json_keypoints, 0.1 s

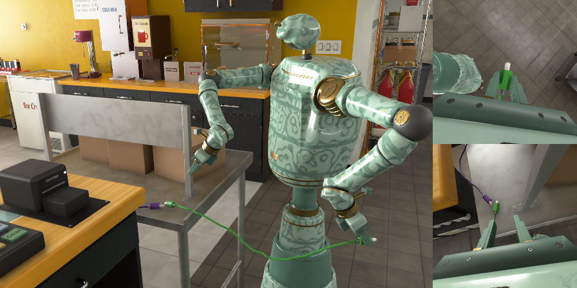R 458 -59 167, 43 -41 -81, -68 -73 0, 38. L 26 433 75, -52 7 -85, 13 99 0, 23. Base. Camera 734 1304 750, -25 -91 -33, -96 27 -2
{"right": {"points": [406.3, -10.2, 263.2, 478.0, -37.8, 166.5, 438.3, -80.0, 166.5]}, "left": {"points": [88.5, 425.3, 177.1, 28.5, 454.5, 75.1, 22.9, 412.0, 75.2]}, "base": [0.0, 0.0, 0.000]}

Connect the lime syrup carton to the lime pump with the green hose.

{"right": {"points": [439.0, -5.2, 217.7, 509.8, -39.1, 122.4, 466.6, -77.8, 121.7]}, "left": {"points": [77.3, 434.5, 175.6, 15.7, 452.5, 73.7, 13.1, 432.7, 73.8]}, "base": [-0.1, -0.1, 0.000]}
